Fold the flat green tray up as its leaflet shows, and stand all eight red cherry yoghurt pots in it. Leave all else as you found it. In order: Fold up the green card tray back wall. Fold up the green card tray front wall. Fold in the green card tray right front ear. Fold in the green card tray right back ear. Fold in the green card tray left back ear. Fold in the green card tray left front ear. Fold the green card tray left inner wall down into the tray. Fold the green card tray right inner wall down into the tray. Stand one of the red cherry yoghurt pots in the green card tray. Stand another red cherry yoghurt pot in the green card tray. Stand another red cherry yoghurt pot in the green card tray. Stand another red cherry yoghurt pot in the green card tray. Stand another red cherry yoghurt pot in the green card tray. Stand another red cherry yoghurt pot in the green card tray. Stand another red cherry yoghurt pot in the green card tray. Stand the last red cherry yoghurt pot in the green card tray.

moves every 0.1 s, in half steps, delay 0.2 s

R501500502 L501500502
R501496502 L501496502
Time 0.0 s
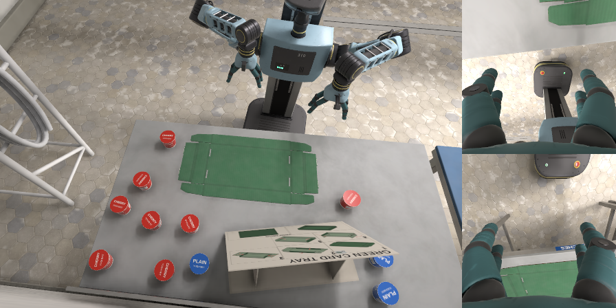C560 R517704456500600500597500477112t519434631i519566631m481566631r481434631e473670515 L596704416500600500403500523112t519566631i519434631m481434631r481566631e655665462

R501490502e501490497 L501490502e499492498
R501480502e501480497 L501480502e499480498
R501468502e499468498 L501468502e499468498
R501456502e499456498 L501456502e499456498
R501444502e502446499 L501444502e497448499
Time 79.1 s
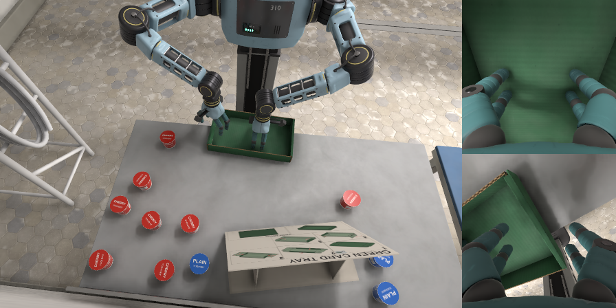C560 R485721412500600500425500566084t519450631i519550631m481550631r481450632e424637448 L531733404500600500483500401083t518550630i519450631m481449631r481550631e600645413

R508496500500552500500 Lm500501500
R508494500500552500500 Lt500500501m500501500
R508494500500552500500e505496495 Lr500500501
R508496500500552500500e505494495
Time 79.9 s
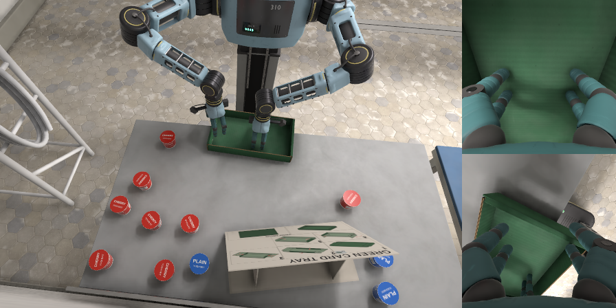C560 R487720412500600500472501596084t519450631i519550631m481550631r481450631e425637447 L531733404500600500483499401084t519551631i519451631m481450631r481550631e600645413

R508496498500554500500
R508496498500550500500 Lt499499500
R506504501502536500500
R504514501
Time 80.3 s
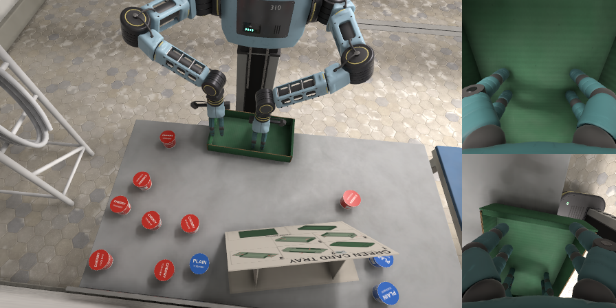C560 R488719411500600499501501600084t519450631i519550631m481550631r481450631e426637446 L531733404500600500483500401084t519551631i519450631m481450631r481550631e600645413

R502520502
R502522502
R502520500 Lt500499500
R502522502 Li500499500r500500499
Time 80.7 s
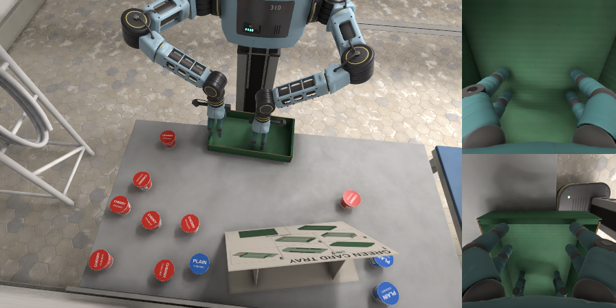C560 R489721411500600500516500599084t519450631i519550631m481550631r481450631e426638446 L531733404500600500483500401084t518550631i519450631m481450631r481550631e600645413

R500522502500500500500
Li500499500
Rt500499501 Li500499500
hold
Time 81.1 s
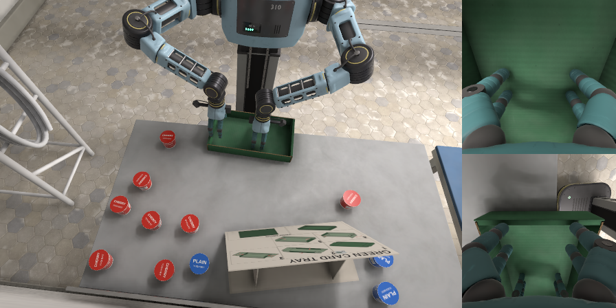C560 R489722411500600500517500599084t519450631i519550631m481550631r481450631e427639445 L531733404500600500483500401084t518551631i519451631m481450631r481550631e600645413

Lr500500501
Lt501498501
R500516500 L506508499i500498500
R503500497 L515492493
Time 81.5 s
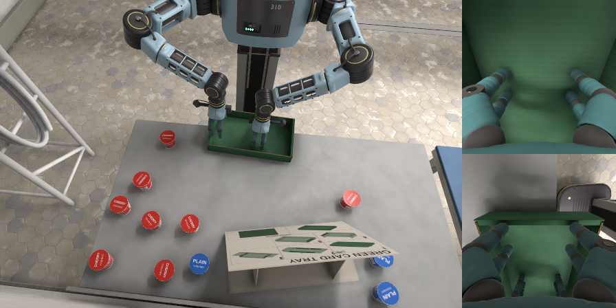C560 R489722411499600500517500599084t519450631i519550631m481550631r481450631e427639445 L531733404500600500483500401084t518551631i519451631m481450631r481550631e599645413

R510488491500502498500 L527474486500502500500
R522498479 L549468472
R532516468i500499501e534504470 L568470464i500501500
R526536470500500498500 L579482461t500501500i500501500
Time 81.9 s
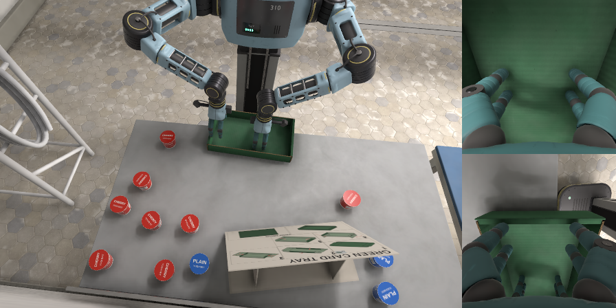C560 R489722411499600500517500599084t519450631i519550631m481550631r481450631e427639445 L533733403500600500483500401084t519549632i519449631m481450631r481550631e601645413

R513548475t500501500i500500499 L576492462
R491542477i500500499 L552498466
R477528479 L526500470
R470514468 L500500465
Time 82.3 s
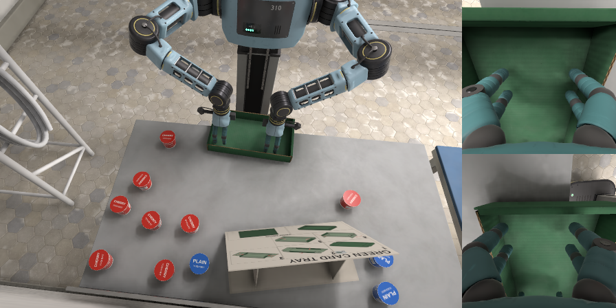C560 R493726405499600500517500599084t519450632i519550631m481550631r481450631e432640440 L545729396499600500482500402083t519550632i519450631m481450631r481550631e611642415

R469504456500498500500 L486500456500498500500
R468500442 L475500446500496500500
R468500429500496500500 L471500437500496500500t499500499
R463500420 L465500428500496500500
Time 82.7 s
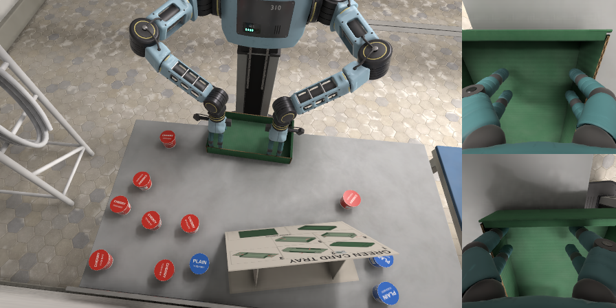C560 R489729400500600500517500599084t519450631i519550631m481550631r481450631e432642441 L545729390500600500483500401083t519550632i519450631m481450631r481550631e612642415

R462500412498496500500 L462498423498496500500
R459498409498494500500 L461500419498494500500
R459498409498494500500 L459498419
R459498411 L461500421498494500500
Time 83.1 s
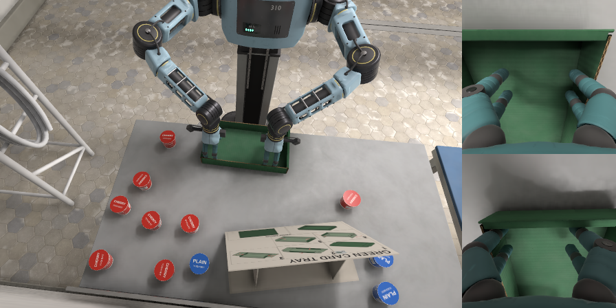C560 R483729387500600501515499599084t519450631i519550631m481550631r481450631e434644439 L540729379500600501485501401083t518550631i519450631m481450631r481550631e604645413

R463498416498496500500 L463500426
R467500426498496500500 L468500433498496500500
R474498440 L473496447
R490488465 L483486471
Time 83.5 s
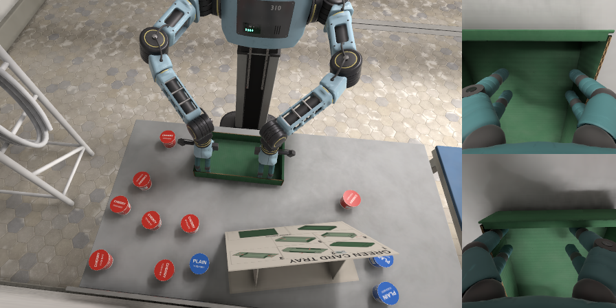C560 R477729375500600501512499599084t519450632i519550631m481550631r481450631e440646435 L535729368500600501488501401083t518550631i519450631m481450631r481550631e592648413

R504472491 L493472495498498500500
R514442507 L501442512
R516416517 L504416518
R512402516 L504404516
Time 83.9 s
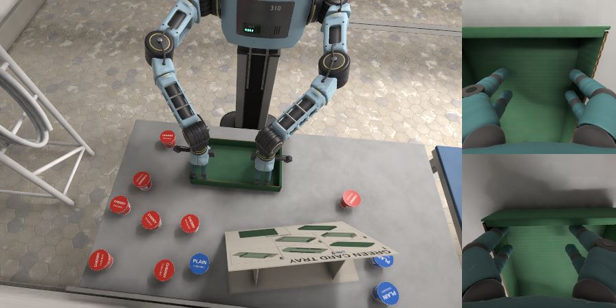C560 R474728367500600501511499599084t519450632i519550631m481550631r481450631e444647433 L531728361500600501489501401083t518550631i519450631m481450631r481550631e583650413

R507406513 L503406514
R502432510e493464506 L502434508
L501462506e502478502
hold
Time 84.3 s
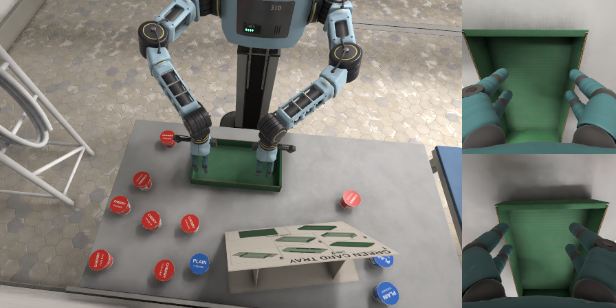C560 R476713369500600500511500599084t519450632i519550631m481550631r481450631e440641435 L531713363500600500489500401083t518550631i519450631m481450631r481550631e589643412

hold
hold
hold
hold
